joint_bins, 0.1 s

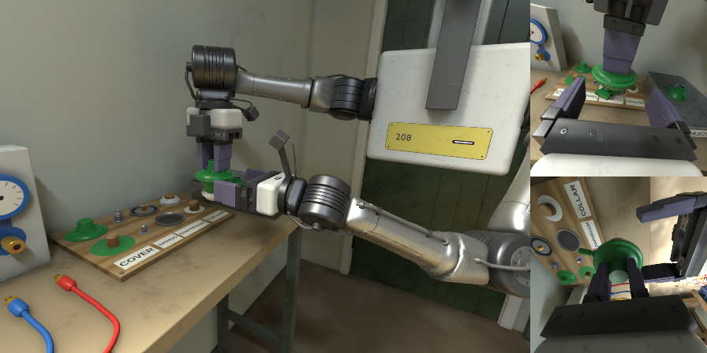R joints 106 66 -104 112 96 -88 44, 465 -356 177, 0 0 -100, -3 100 0, 28. L joints 39 -12 -53 80 79 -35 132, 454 -307 140, 5 -100 0, -100 -5 0, 94. Torso joints 256. Base. Camera 842 -6 294, -82 -51 -27, -53 84 4

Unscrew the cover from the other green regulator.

128 128 128 129 128 128 128 0 131 123 126 120 131 131 125 255 128 128 128 128
